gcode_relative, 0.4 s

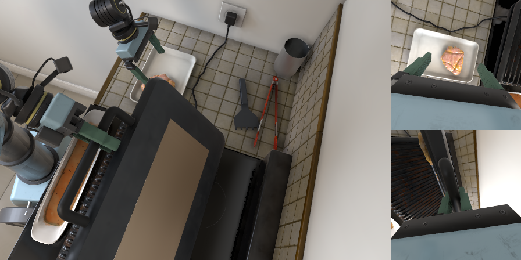R 524 -199 355, 81 -21 -55, 53 -15 83, 18. L 559 147 118, 51 -14 -85, -27 -96 0, 110. Camera 646 -389 883, 6 40 -92, 100 4 8

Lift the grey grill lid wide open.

T1 G91 G1 X15.1 Y-4.5 Z12.4 A-0.5 B-1.6 C0.0 S1.1
